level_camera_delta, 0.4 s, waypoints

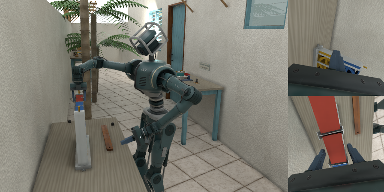R -458 476 1594, 0 100 -1, 97 1 26, 64. L -122 633 1243, -92 34 -19, -33 -94 -6, 0. Base. Camera 865, 0 27 96, 100 0 0

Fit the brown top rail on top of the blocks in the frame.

R514465546501499499503 L500500500 B500500500
